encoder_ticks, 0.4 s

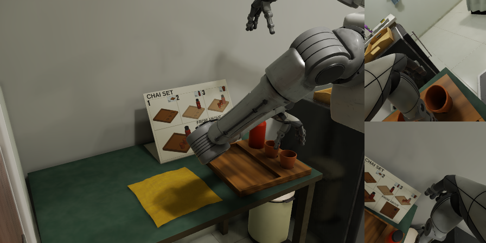R joints 97 39 -54 100 -111 103 -105, 566 13 548, 0 0 -100, 100 0 0, 104, tips 9 -10 133, 25 112 135, 7 113 135, -11 113 131. L joints 33 31 -64 125 52 -68 -12, 393 -34 126, -1 0 -100, 10 100 -1, 96, tips 10 5 134, 25 -107 135, 7 -107 135, -11 -107 131. Torso joints 827. Base. Camera -417 830 722, 82 -40 -40, -45 -89 -2
3152,2490,1437,3184,785,3222,854,104,9,-10,133,25,112,135,7,113,135,-11,113,131,2424,2400,1322,3471,2640,1279,1916,96,10,5,134,25,-107,135,7,-107,135,-11,-107,131,827,0,0,2048

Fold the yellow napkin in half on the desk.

3156,2477,1432,3169,781,3222,852,104,9,-10,133,25,112,135,7,113,135,-11,113,131,2421,2409,1326,3471,2649,1286,1906,97,10,5,134,25,-107,135,7,-107,135,-11,-108,131,827,9,24,2073
